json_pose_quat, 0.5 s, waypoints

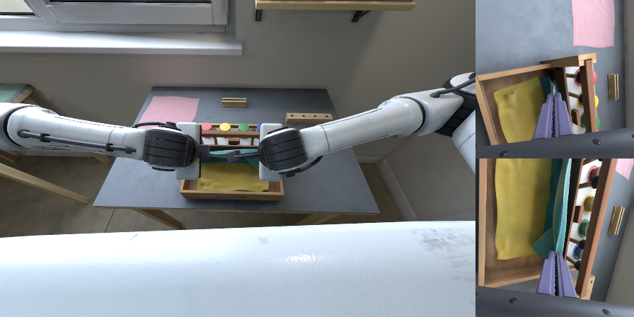R 421 -90 112, 54 -3 -84, 84 -5 54, 2. L 432 101 111, 53 -3 -85, 84 -5 53, 2. Base. Head -2 58. Camera 139 -2 542, 53 -2 -85, -3 -100 0
{"right": {"position": [0.421, -0.090, 0.112], "rotation": [0.203, 0.699, 0.658, 0.192], "gripper": 0.002}, "left": {"position": [0.432, 0.101, 0.111], "rotation": [0.202, 0.699, 0.659, 0.191], "gripper": 0.002}, "base": [0.000, 0.000, 0.000], "head": [-0.035, 1.014]}

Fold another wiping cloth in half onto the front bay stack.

{"right": {"position": [0.400, -0.088, 0.090], "rotation": [0.194, 0.701, 0.661, 0.183], "gripper": 0.004}, "left": {"position": [0.411, 0.102, 0.090], "rotation": [0.194, 0.701, 0.661, 0.184], "gripper": 0.004}}
